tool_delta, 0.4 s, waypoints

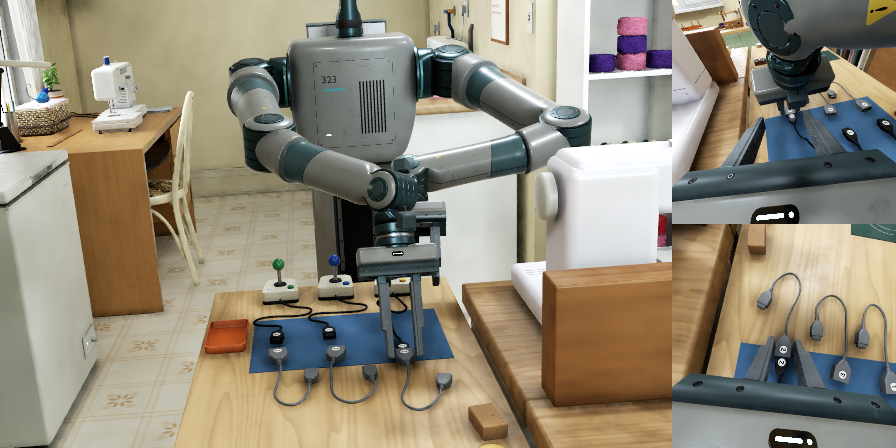R 75 565 1201, 2 89 -46, -100 0 -4, 34. L 99 485 1317, -7 47 -88, -100 -1 8, 70. Camera 587, -2 28 96, 100 6 0

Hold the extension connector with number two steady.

R505500487500500500514 L507494486500500500500
